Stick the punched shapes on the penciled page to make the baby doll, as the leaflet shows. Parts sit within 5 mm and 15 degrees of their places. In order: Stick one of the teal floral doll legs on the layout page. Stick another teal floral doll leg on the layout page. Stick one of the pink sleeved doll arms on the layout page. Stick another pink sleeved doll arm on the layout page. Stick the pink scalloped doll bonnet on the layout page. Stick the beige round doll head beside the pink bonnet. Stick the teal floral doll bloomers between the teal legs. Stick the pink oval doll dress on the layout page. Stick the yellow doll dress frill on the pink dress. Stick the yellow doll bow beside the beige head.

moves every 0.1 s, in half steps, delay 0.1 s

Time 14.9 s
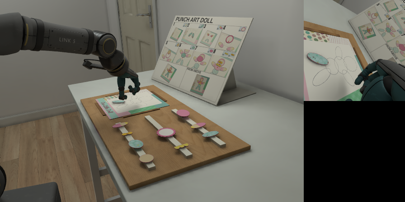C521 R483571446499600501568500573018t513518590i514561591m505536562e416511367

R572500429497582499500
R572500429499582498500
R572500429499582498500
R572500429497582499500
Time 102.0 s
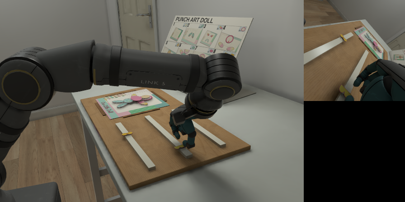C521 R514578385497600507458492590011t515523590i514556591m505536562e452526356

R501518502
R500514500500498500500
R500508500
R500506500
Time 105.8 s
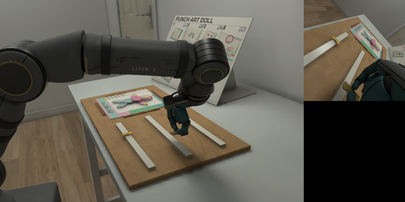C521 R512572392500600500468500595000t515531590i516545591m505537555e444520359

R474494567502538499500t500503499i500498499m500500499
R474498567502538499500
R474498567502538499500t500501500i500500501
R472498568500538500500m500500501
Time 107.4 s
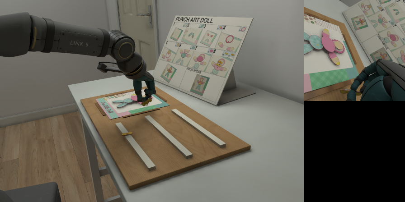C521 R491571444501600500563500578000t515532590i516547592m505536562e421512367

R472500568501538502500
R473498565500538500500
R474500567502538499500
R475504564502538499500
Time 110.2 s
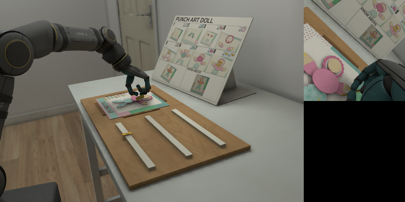C521 R489574456491599490599510514000t515532590i516547592m505536562e427520386

R537500448489532511500
R537500448489532511500
R537500448489532511500
R537500448490532513500
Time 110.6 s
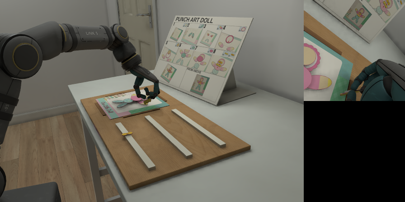C521 R495575447482597486598517493000t515532590i516547592m505536562e431522388

R536502446492532512500
R537506448493532514500
R534510451493528514500
R528514463493522514500
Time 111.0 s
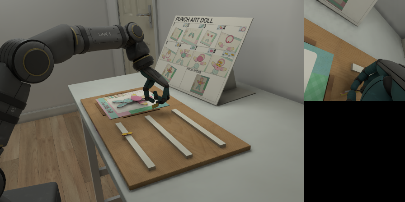C521 R500575438473595486594523474000t515532590i516547592m505536562e437526390

R519516473495514513500
R511518485497508508500
R505520491
R501518497
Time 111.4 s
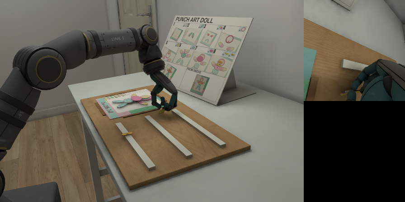C521 R503579434465593486589529465000t515532590i516547592m505536562e441529391

R500514500
R500510500
hold
R501504497
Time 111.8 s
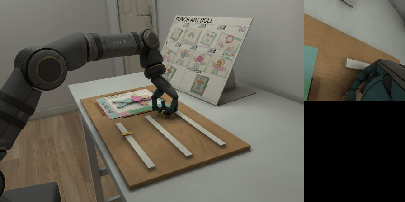C521 R503581434465593486589528465000t515532590i516547592m505536562e441529391

R501502497
hold
hold
hold
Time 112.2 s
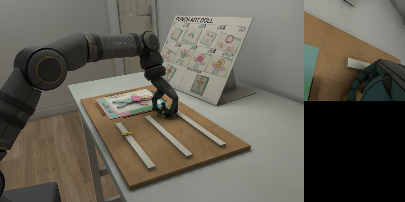C521 R503582434465593486589528465000t515532590i516547592m505536562e440529391

Ri499500499
R500500500501500497500t500494500i498506499
R499500498503502492500t499489501i497513499
R498498496505502487500t498484500i496520498
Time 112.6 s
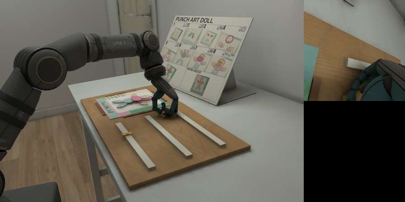C521 R504582434466593486590528465001t515529590i515550591m505536562e440528391

R498498496507502484500t497483501i495524497
R499500498506502482500i496521497
R500500500507504480500i497514497
R500502500507504480500i497508499
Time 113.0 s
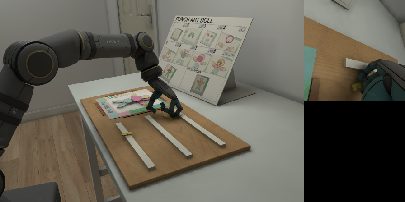C521 R503582434477597491592518465032t512511591i512576588m505536562e435524388

R502502499507502480500i498504500
R500502500508500482500i499497502
R499500498509500481500t501499500i500491503
R499502498509502481500i501490503
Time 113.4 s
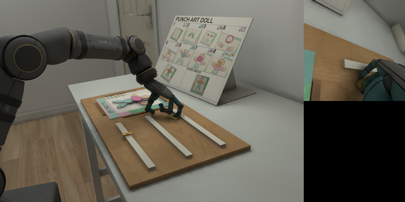C521 R504582434488599495593510464035t512510591i512578589m505536562e431521386

R500502500509502479500i501492502
R500502500507500484500i500494501
R500500500i500497500
R501496497501500497500
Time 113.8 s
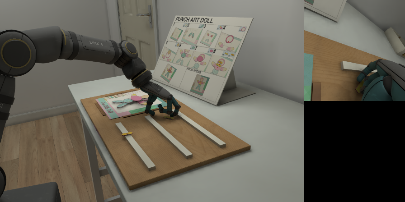C521 R504583435499600500593501464030t513510591i513568592m505536562e428519384

R501490497
R501484497500498500500i500501500
R500480500500492500500
R500478500500486500500
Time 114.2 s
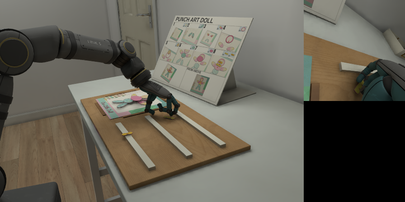C521 R504581434500600500594500465030t513510591i513568591m505536562e428518383

R502480499500482500500
R501484497500472500500
R501488497500456500500
R499492498500438500500
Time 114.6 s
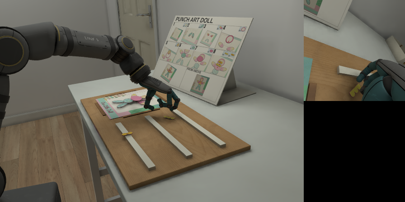C521 R504578435500600500598500479030t513510591i513569592m505536562e426516379

R499494498500420500500
R499496498501410502500
R501496497503404501500
R501498497502404499500
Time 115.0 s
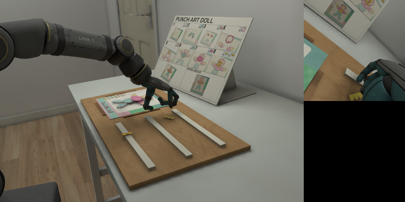C521 R504577434499600499596501529030t513510591i513569592m505536562e424513371

R503498497502404499500
R501498497502404499500
R502498499503402501500
R500500500501402502500
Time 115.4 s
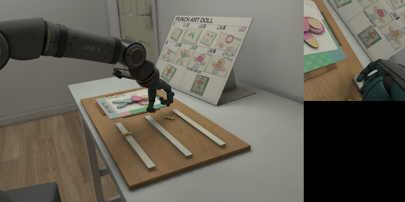C521 R504577434500600499562501579030t513510591i513569592m505536562e429514367

R500498500501402502500
R500498500503402501500
R500500500503402503500
R499500498502404504500
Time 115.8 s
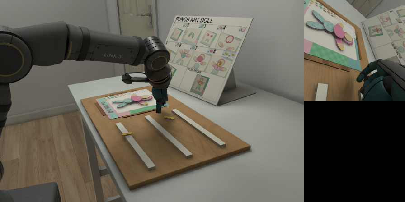C521 R504577434501600499505501600030t513510591i513569592m505536562e442519367

R501500497501408502500
R501500497501422502500
R501502497501440502500
R499500498500462500500
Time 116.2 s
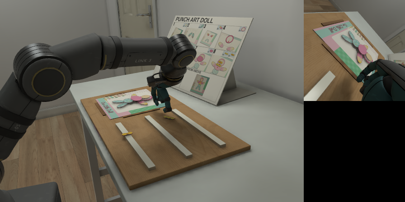C521 R504577434500600500451500587030t513510591i513569592m505536562e454530371

R499500498500482500500
hold
hold
hold
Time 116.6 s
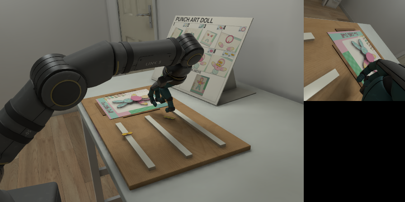C521 R503577434500600500441500581030t513510591i513569592m505536562e456533373

hold
hold
hold
R498498501
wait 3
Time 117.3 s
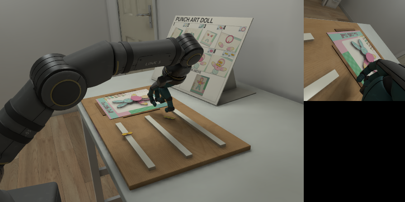C521 R503577434500600500441500581030t513510591i513569592m505536562e456532373

R505502496500494500500t500501499i500499500
R511506491500490500500t500501500i500498499
R518510486500482500500i500499500
R523514482500476500500t500501500
R523516482500474500500
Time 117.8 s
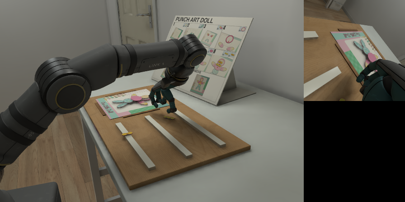C521 R505578433500600500435500576029t513510591i513567591m505536562e459538375

R521518483500476500500
R514516488500484500500
R510516492500490500500
R505512496
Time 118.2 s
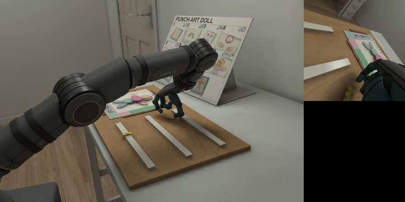C521 R509581430500600500426500567028t513511591i513568591m505536562e463545378

R501508497
R499506498
hold
hold
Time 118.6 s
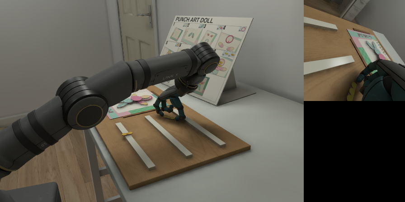C521 R509583430500600500425500566028t513511591i513568591m505536562e463546377

Rt499500500
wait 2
Rt501506500i501495500
Ri501490500
Ri501493500
Ri501495500
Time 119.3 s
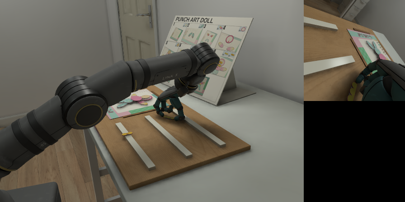C521 R509583430500600500425500566021t513516591i514562591m505536562e463545377

Rt500498500i500499500
Rt500500499i500497499m500500499
Rt500501499m500500497
Rt501503499i501495499
Rm500500497
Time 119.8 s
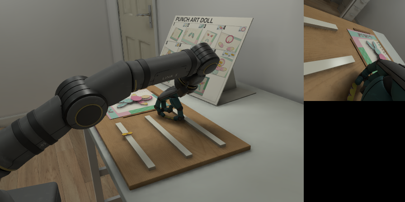C521 R509583430500600500425500566019t513516590i514560591m505536560e463545377

Rt500503500m500500497
hold
Rm500500497
hold
R502500499
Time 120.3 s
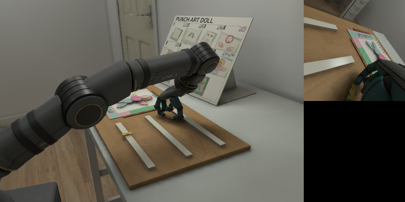C521 R509583430500600500425500566018t514517590i514560591m505536556e463545377

R502498499500504500500
R502496499500514500500
R499496498500522500500
R499496498500526500500
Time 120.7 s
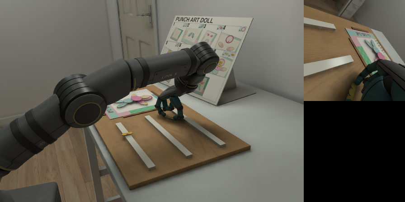C521 R509582430500600500430500571018t514517591i514560591m505536556e462542375

R499496498500526500500
R500496500500526500500
R500496500500526500500
R500498500500526500500
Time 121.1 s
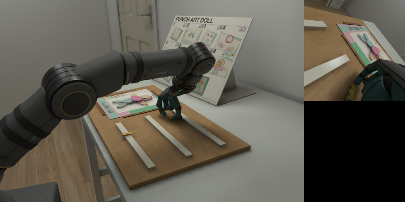C521 R509582430500600499443500582018t514517591i514559591m505536556e459536372

R499498498500526500500
R499498498502526499500
R501496497502526499500
R500498500500526500500
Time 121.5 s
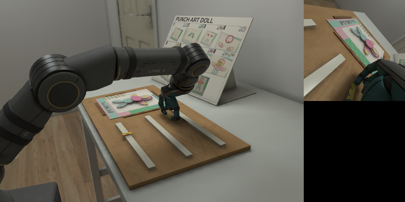C521 R509582430500600500457500590018t514517591i514559591m505536556e455531369

R502498499500522500500
hold
hold
hold
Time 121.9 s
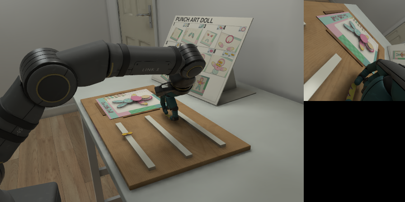C521 R509582430500600500466500594018t514517591i514559591m505536556e453529368

R499492498
R498484501
R494474507
R488468513
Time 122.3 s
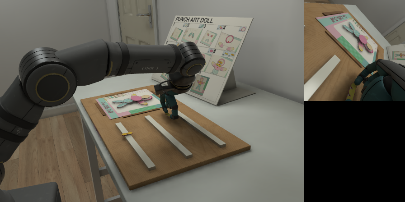C521 R509579430500600500466500594018t514517591i514559591m505536556e453528368

R479468528500502500500
R468472543
R453482560500502500500
R445488572500502500500
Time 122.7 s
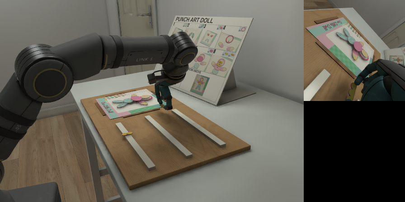C521 R503574438500600500467500594018t514517591i514559591m505536556e450526370

R441494578500504500500
R440498581
R439500579502504499500
R439502579
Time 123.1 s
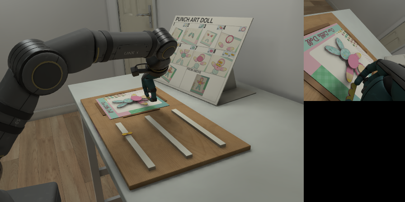C521 R492574452500600499469501595018t514517591i514559591m505536556e446525375

R441502576502504499500
R445502572
R456502557
R471504540501502502500
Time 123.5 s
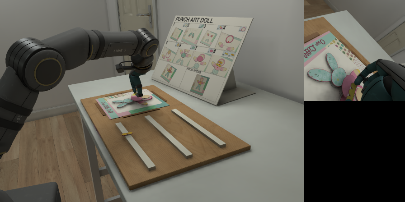C521 R482575466501600500471500596018t514517591i514559591m505536556e444525381

R485502521
hold
R500498500
hold
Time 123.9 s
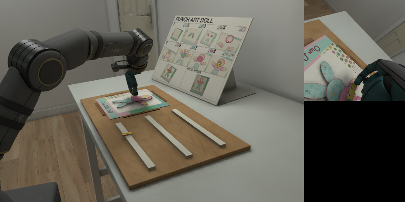C521 R480575469500600500471500596018t514517591i514559591m505536556e443526382

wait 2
R501506497
R501514497502500499500t500501499m500501499
R501518497
R502518499
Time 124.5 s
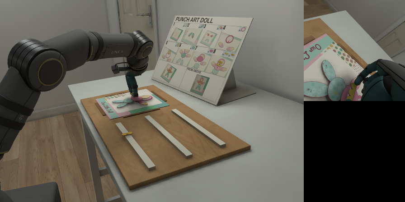C521 R480577468500600500471500596018t514517591i514559591m505537555e444526382

R502514499t500500499i500497499m500500501
R502510499
R499504498
R499502498m500500501
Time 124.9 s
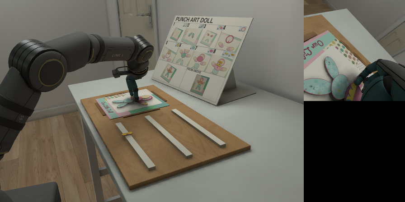C521 R480580469500600501471500596019t514517590i514559591m505537556e444526382

hold
hold
Ri500499500
Ri500499500
Rt500499500i500501500
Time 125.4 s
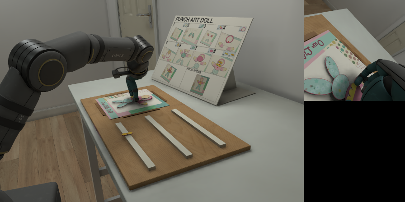C521 R480580469500600501471500596019t514517590i514559591m505537556e444526382

Rt500498500i500502500
Rt500497500i500503500
Rt499496500i500504500
Rt498494501i499508500m500500502
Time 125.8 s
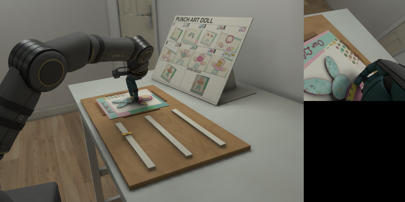C521 R480580468500600500471500596021t514515590i514560591m505537556e444526382

Rt500498500i499506500m500499504
Rm500500504
Ri500501500m500500504
hold
